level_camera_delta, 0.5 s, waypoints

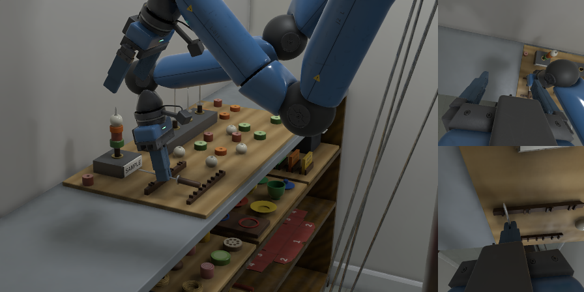R -111 598 1359, 20 98 -9, 33 2 94, 2. L -169 344 1241, -45 87 21, 42 0 91, 94. Base. Camera 651, 1 36 93, 100 -2 0

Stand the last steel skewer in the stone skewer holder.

R490450602515492563498 L500500500 B500500500
